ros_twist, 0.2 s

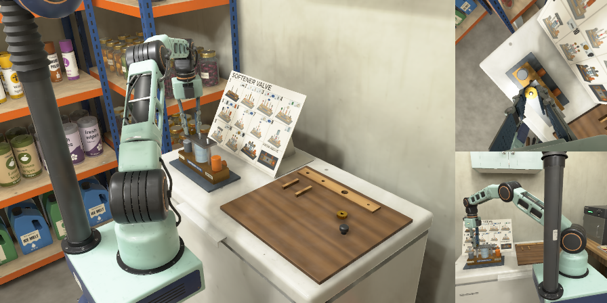R 446 498 160, 0 0 -100, 92 -40 0, 27. Base. Camera -235 -722 784, 50 73 -46, 81 -59 -7

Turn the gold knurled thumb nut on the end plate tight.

twist: {linear: {x: -0.002, y: 0.000, z: -0.001}, angular: {x: 0.01, y: 0.00, z: -0.68}}
gripper: {position: 0.000}
cmd_vel: {linear: {x: 0.000, y: 0.000}, angular: {z: 0.00}}
